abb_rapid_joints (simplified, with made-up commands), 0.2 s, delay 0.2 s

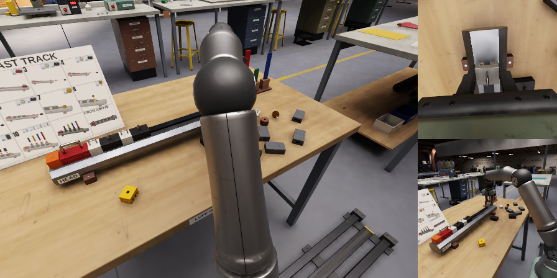R joints 12 29 -22 71 11 82 56, 555 -244 940, 0 1 -100, -100 -3 0, 37. Torso joints 311. Base. Head -30 41. Camera 6 108 1331, 66 -37 -66, -49 -87 0
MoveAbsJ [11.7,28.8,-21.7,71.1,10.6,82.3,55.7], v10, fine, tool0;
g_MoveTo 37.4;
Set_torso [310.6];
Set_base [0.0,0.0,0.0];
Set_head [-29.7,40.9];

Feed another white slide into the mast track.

MoveAbsJ [11.8,29.2,-21.7,71.8,10.8,81.3,56.0], v20, fine, tool0;
g_MoveTo 27.4;
Set_base [0.0,0.1,0.0];
